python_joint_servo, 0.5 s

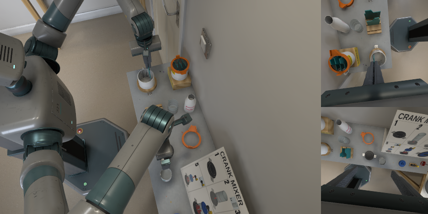R joints -24 136 40 117 -50 78 -132, 470 -294 297, 0 0 -100, 0 -100 0, 128. L joints 125 32 -115 116 -65 74 -15, 513 140 191, 0 1 -100, -100 -2 0, 2. Torso joints 609. Camera 449 -485 1062, 7 41 -91, 97 -24 -3
right.servo_j([-0.420, 2.366, 0.699, 2.038, -0.877, 1.362, -2.306])
right.gripper.move(0.128)
left.servo_j([2.188, 0.562, -2.015, 2.020, -1.135, 1.298, -0.269])
left.gripper.move(0.002)
torso.move(0.609)

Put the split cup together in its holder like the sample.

left.servo_j([2.130, 0.562, -2.040, 2.047, -1.205, 1.244, -0.237])
left.gripper.move(0.000)
